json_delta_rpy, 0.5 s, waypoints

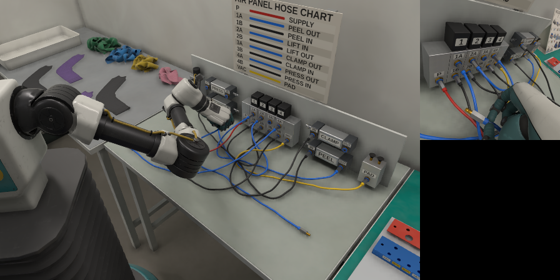R 359 -583 98, 21 -7 -97, -29 -96 0, 0, tips 18 37 106, 19 53 108, 7 45 63, -10 43 56, -22 42 51. Base. Camera -646 -529 854, 78 0 -63, -6 -100 -7

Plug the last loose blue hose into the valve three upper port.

{"arm": {"position": {"x": -24.4, "y": -95.9, "z": -2.2}, "rotation": {"roll": -0.5, "pitch": -0.4, "yaw": -21.1}, "thumb": {"thumb_x": 1.9, "thumb_y": 15.0, "thumb_z": -9.0}, "index": {"index_x": 2.7, "index_y": -13.1, "index_z": -9.2}, "middle": {"middle_x": 0.0, "middle_y": 0.0, "middle_z": -1.0}, "ring": {"ring_x": -0.1, "ring_y": -0.2, "ring_z": -0.2}, "little": {"little_x": 0.3, "little_y": 0.0, "little_z": 0.0}}, "base": {"forward": -0.1, "left": 0.2, "turn_left": 0.0}}
